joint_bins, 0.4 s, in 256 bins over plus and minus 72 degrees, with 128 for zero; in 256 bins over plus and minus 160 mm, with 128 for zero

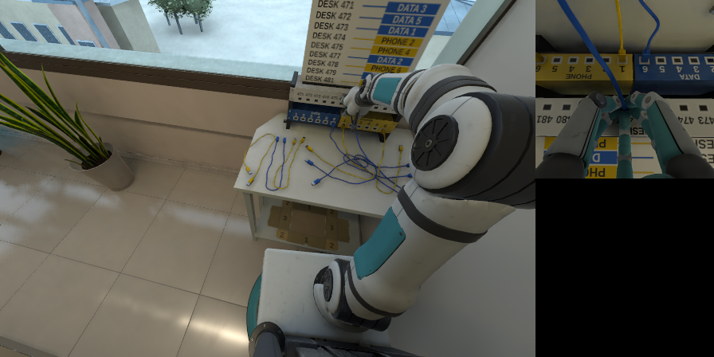R joints 8 10 104 1 19 -38, 723 -90 185, 72 -9 -69, 62 52 59, 9, tips 0 -14 146, 13 -4 145, 8 10 147, -7 9 140, -12 -5 147. Torso joints 479. Base. Camera 13 193 616, 58 5 -81, 9 -100 0

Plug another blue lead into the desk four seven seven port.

128 131 125 128 129 128 0 128 127 129 129 128 128 128 128 128 128 128 128 127 128 129 128 128 128 128
